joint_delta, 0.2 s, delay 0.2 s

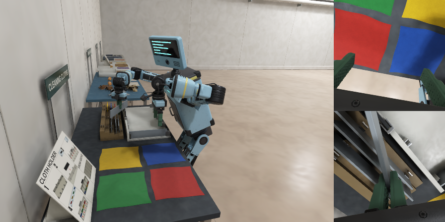R joints 126 22 -100 88 -77 86 3, 521 -83 194, 0 0 -100, -88 48 0, 5. L joints 47 110 -8 112 114 -99 18, 329 500 311, 0 0 -100, 0 -100 0, 110. Torso joints 444. Base. Camera 547 1519 743, -24 -91 -34, -97 24 4

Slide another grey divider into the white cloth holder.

R522535497631504482743495 B500500500
